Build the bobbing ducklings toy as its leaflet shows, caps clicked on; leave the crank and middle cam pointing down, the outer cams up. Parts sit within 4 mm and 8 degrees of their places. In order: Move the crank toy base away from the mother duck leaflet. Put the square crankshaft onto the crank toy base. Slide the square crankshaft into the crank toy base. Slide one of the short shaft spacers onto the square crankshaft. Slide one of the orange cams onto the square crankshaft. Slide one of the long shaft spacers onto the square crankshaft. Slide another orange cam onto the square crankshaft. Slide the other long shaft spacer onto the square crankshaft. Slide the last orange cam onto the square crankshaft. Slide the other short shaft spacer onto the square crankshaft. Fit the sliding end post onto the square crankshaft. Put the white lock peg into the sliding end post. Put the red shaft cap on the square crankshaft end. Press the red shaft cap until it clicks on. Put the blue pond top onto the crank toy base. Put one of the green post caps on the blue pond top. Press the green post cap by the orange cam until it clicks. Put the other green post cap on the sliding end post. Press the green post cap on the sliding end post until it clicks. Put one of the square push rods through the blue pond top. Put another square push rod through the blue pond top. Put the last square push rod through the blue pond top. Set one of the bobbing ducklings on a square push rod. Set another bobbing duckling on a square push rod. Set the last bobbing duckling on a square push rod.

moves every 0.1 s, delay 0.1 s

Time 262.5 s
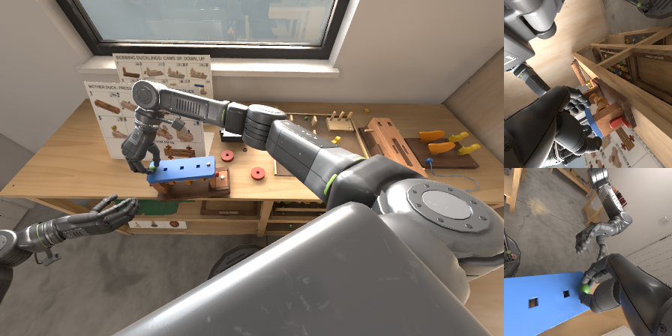C556 R422614326491600499446494416012t515533624i524561625m506560625r490543556l478542551e510573329 L405623299526531592405490530059t515490624i522416625m504416625r488415622l473414609e387597189 E473555

Rt500498500i499502500m500502500
Rt499498500i500502500m500503500
Rt500497500i500503500m500503500
R502498500t500492500i500508500m500509500r500500503l501498502
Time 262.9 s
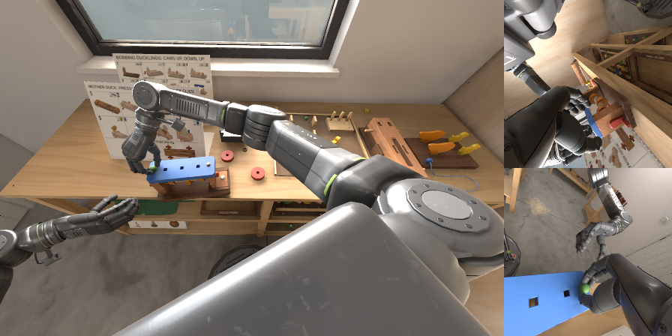C556 R422615326491600499446494416018t515531625i524564626m506563626r490543556l478542551e510574329 L405623299526531592405490530059t515490624i522416625m504416625r488415622l473414609e387597189 E473555

R502494499t500493500i500507500m500507500r500499504l500499503
R501489498i500505500r500498507l501498506
R499485497i500501500l500500504
R497486493r500500503l500499502
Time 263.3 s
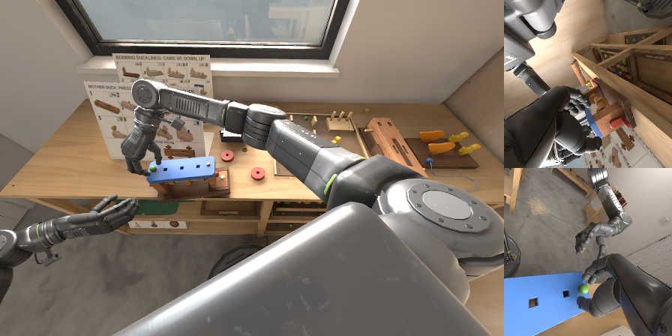C556 R422613326491600499446494416031t515524625i524570626m506570626r490542560l478540554e510573329 L405623299526531592405490530059t515490624i522416625m504416625r488415622l473414609e387597189 E473555

R494491488r500500502l500500502
R494498487r500500502
R496503490r500499503
R498506495l501500501
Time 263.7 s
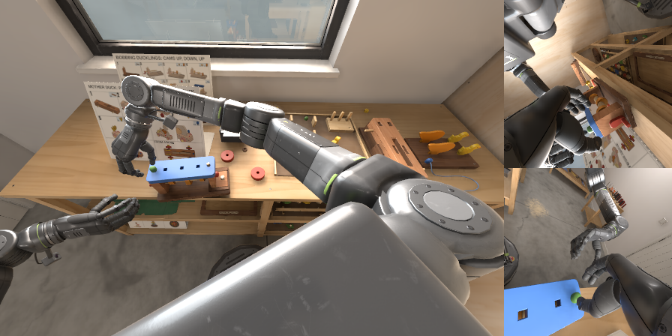C556 R419610322491600499446495416032t515523625i524570626m506570626r490541564l478540558e508572328 L405623299526531592405490530059t515490624i522416625m504416625r488415622l473414609e387597189 E473555

R500506498
R501506500l500500501
R502507500l500499501
hold
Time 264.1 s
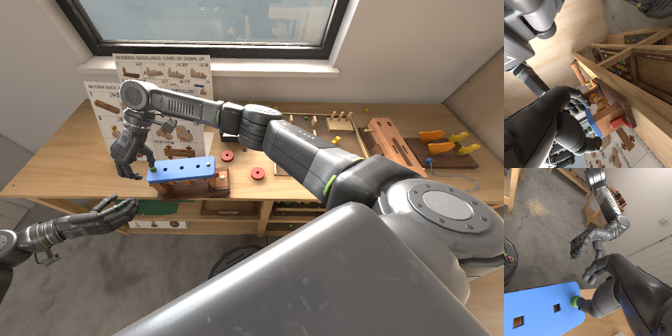C556 R418611321491600500446495416033t515522625i524570626m506570626r490540566l479540559e508573328 L405622299526531592405490530059t515490624i522416625m504416625r488415622l473414609e386597189 E473555

Rt500502500
R501506500
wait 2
R501503500
R501500500t500503500
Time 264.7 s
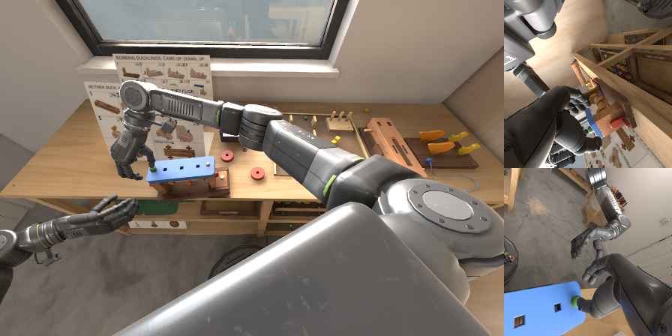C556 R418611321491600500446495416033t515522624i524570626m506570626r490540566l479539559e507572328 L405622299526531592405490530059t515490624i522416625m504416625r488415622l473414609e386597190 E473555

R503497503
R506495507
R509498512t500501500
R510504513t500499500
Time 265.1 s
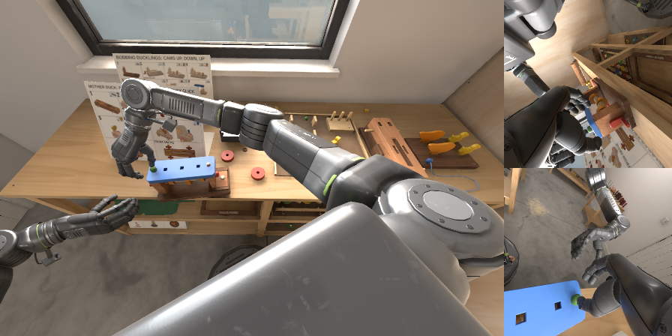C556 R420611322491600500446495416031t515525624i524570626m506570626r490540566l479539559e509572328 L405623299526531592405490530059t515490624i522416625m504416625r488415622l473414609e387597189 E473555

R508509509
R504509503t500503500i500497500m500496500
R501506500t500505500i500494500m500494500
R500503499t500505500
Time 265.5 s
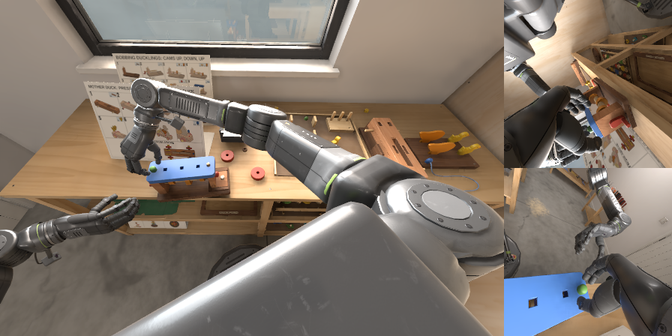C556 R422614326491600499446494416028t515525625i524569626m506569626r490540566l479539559e510574328 L405623299526531592405490530059t515490624i522416625m504416625r488415622l473414609e387597189 E473555

R501501499t500505500i500494500m500494500
Rt500504500i500494500m500494500
R502500500t500504500i500494500m500494500
Rt500505500i500498500m500494500
